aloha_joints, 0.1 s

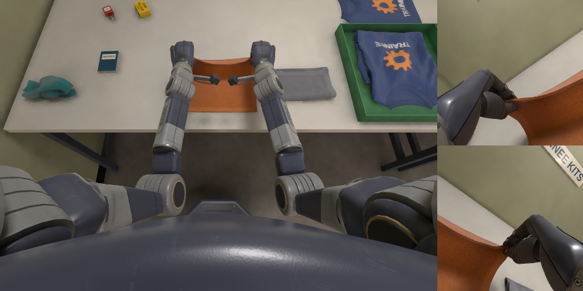R joints -15 20 8 63 137 12 -138, 677 -130 103, 60 0 -80, 80 0 60, 0, tips 15 41 125, 21 52 126, 4 51 125, -13 47 121, -28 49 109. L joints -39 25 39 62 125 10 -139, 676 102 103, 60 2 -80, -80 -3 -60, 0, tips 14 -38 125, 20 -52 126, 2 -48 126, -13 -47 122, -28 -49 110. Torso joints 685. Base. Head 0 69. Camera 90 0 719, 36 0 -93, 0 -100 0
[-0.681, 0.434, 0.686, 1.077, 2.175, 0.174, -2.422, 0.00, 0.014, -0.038, 0.125, 0.020, -0.052, 0.126, 0.002, -0.048, 0.126, -0.013, -0.047, 0.122, -0.028, -0.049, 0.110, -0.263, 0.353, 0.139, 1.104, 2.398, 0.211, -2.417, 0.00, 0.015, 0.041, 0.125, 0.021, 0.052, 0.126, 0.004, 0.051, 0.125, -0.013, 0.047, 0.121, -0.028, 0.049, 0.109, 0.685, 0.000, 0.000, 0.000, -0.001, 1.200]

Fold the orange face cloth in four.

[-0.671, 0.372, 0.603, 1.154, 2.295, 0.251, -2.471, 0.00, 0.019, -0.070, 0.110, 0.019, -0.034, 0.118, 0.004, -0.039, 0.121, -0.013, -0.048, 0.122, -0.028, -0.049, 0.110, -0.231, 0.302, 0.071, 1.184, 2.494, 0.273, -2.481, 0.00, 0.019, 0.071, 0.111, 0.019, 0.033, 0.118, 0.004, 0.044, 0.122, -0.013, 0.047, 0.122, -0.028, 0.049, 0.109, 0.685, 0.000, 0.000, 0.000, -0.001, 1.199]
